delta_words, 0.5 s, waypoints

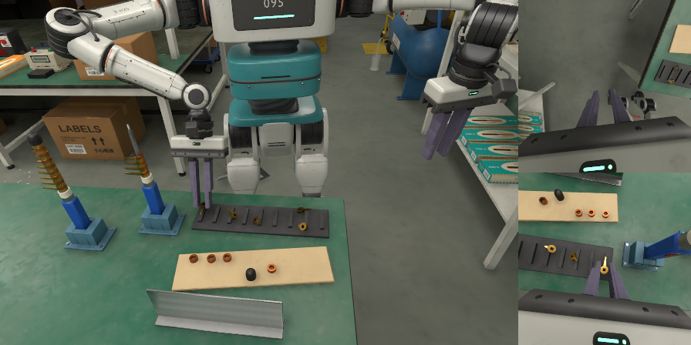R -174 552 595, -5 92 -40, -99 0 13, 18. L 351 413 574, -3 99 10, -98 0 -22, 26. Base. Camera 590, -4 62 79, 100 6 0

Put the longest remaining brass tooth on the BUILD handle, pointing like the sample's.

R left 13 up 121 near 19 cw 31 close 2 L right 0 B500500500
